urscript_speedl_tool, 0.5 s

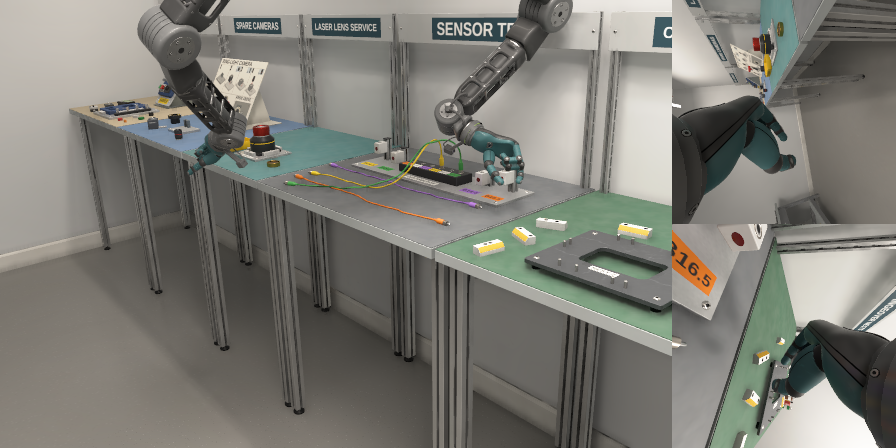R 381 442 1480, 6 59 -81, 100 0 8, 15, tips 15 26 124, 15 68 125, 7 43 74, -10 40 66. L -410 439 1733, -81 58 12, -15 0 -99, 15, tips 15 -26 124, 15 -68 126, 6 -44 75, -10 -40 66. Base. Camera 539, -2 34 94, 100 6 0

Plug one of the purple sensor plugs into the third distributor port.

speedl(in_tool([0.000, 0.000, 0.000, 0.00, 0.00, 0.00]), a=5) # right
rq_move(215) # right
set_thumb([0.000, 0.000, 0.000]) # right
set_index([0.000, 0.000, 0.000]) # right
set_middle([0.000, 0.000, 0.000]) # right
set_ring([0.000, 0.000, 0.000]) # right
speedl(in_tool([0.000, 0.000, 0.000, 0.00, 0.00, 0.00]), a=5) # left
rq_move(216) # left
set_thumb([0.000, 0.000, 0.000]) # left
set_index([0.000, 0.000, 0.000]) # left
set_middle([0.000, 0.000, 0.000]) # left
set_ring([0.000, 0.000, 0.000]) # left
set_base([0.019, 0.006, -0.625])
